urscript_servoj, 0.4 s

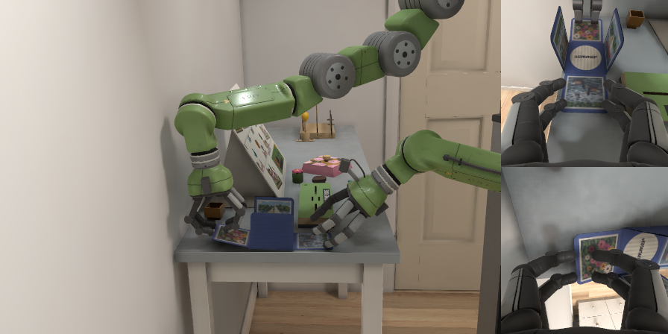R joints -4 42 25 20 146 113 -10, 633 -140 25, -12 5 -99, -91 39 13, 20, tips 18 -18 131, 18 18 130, -18 18 131, -18 -19 131. L joints -45 -17 1 117 141 65 -81, 436 -55 29, 71 -30 -63, -39 -92 0, 55, tips 18 36 147, 18 -36 147, -18 -37 147, -18 37 146. Torso joints 706. Base. Camera 880 860 457, -29 -92 -27, -95 32 -5
servoj([-0.0763, 0.7264, 0.4341, 0.3445, 2.5535, 1.9751, -0.1680]) # right
rq_move(214) # right
set_thumb([0.018, -0.018, 0.131]) # right
set_index([0.018, 0.018, 0.130]) # right
set_middle([-0.018, 0.018, 0.131]) # right
set_ring([-0.018, -0.019, 0.131]) # right
servoj([-0.7904, -0.2913, 0.0256, 2.0487, 2.4661, 1.1334, -1.4103]) # left
rq_move(143) # left
set_thumb([0.018, 0.036, 0.147]) # left
set_index([0.018, -0.036, 0.147]) # left
set_middle([-0.018, -0.037, 0.147]) # left
set_ring([-0.018, 0.037, 0.146]) # left
set_torso([0.706])
set_base([0.000, 0.000, 0.0000])

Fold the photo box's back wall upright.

servoj([-0.0738, 0.7289, 0.4818, 0.3118, 2.5284, 2.0628, -0.2154]) # right
rq_move(219) # right
set_thumb([0.019, -0.016, 0.130]) # right
set_index([0.018, 0.017, 0.130]) # right
set_ring([-0.018, -0.018, 0.131]) # right
servoj([-0.7869, -0.2894, 0.0220, 2.0421, 2.4738, 1.1249, -1.4082]) # left
set_middle([-0.018, -0.035, 0.147]) # left
set_ring([-0.018, 0.035, 0.146]) # left
set_base([0.000, 0.000, -0.0001])
